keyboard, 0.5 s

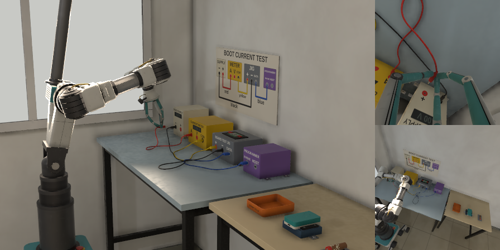R -144 615 2680, 26 96 12, -42 0 91, 4, tips 0 -17 198, 3 1 199, -4 1 200. Base. Camera 695, 0 22 97, 100 0 0

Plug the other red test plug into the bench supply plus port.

> d12 f18 w10 q1 z14 thumb 0 1 0
